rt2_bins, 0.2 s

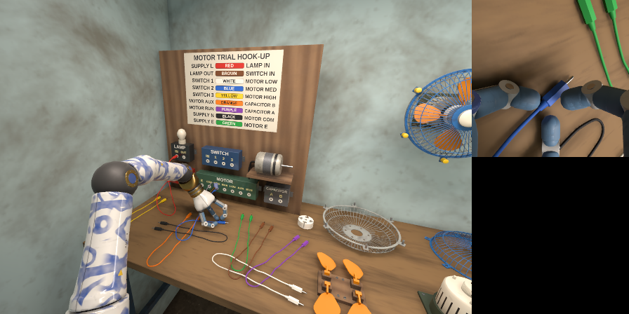R 589 20 12, 15 -54 -83, -72 -64 29, 22, tips 0 -19 133, 17 10 133, -16 10 133. Base. Camera -66 -306 547, 88 35 -33, 37 -93 2

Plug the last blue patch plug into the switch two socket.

0 128 127 123 128 128 128 215 128 128 128 128 128 128 128 128 128 128 128 128
